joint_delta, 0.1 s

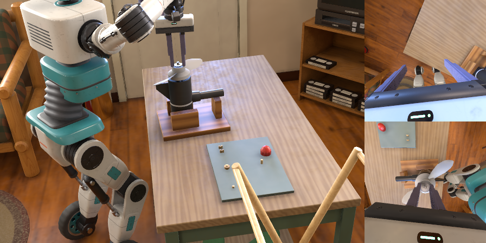R joints 31 119 -11 133 124 -89 -14, 253 -368 258, 0 0 -100, -72 69 0, 29. L joints 114 9 -91 80 113 -96 73, 441 -11 280, 0 0 -100, 0 -100 0, 128. Torso joints 328. Base. Camera -701 -1515 924, 54 66 -52, 74 -67 -8

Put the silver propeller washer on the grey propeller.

R500499498501499501500513 L500500500499500500500500 B500500500
